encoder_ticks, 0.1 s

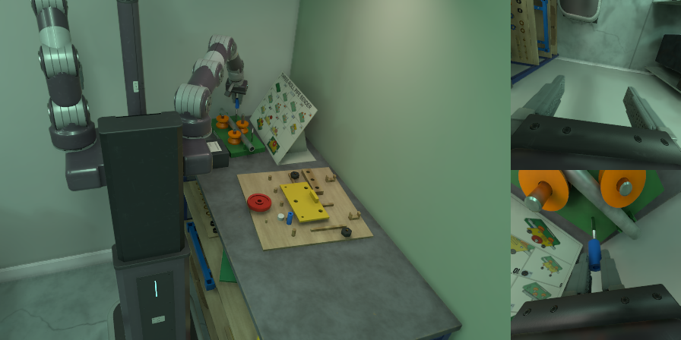R joints 32 76 -13 69 0 26 -1, 588 -522 148, 32 -20 -93, 52 85 -1, 19. L joints 4 3 16 109 0 52 -4, 388 207 366, 0 0 -100, 0 100 0, 94. Torso joints 909. Base. Camera -1200 84 1082, 75 -31 -58, -33 -94 8
2416,2916,1897,2829,2048,2342,2039,19,2088,2078,2232,3291,2048,2640,2008,94,909,0,0,2048

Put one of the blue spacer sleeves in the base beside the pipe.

2415,2911,1896,2832,2048,2345,2039,0,2088,2074,2228,3288,2048,2650,2007,94,904,0,0,2048
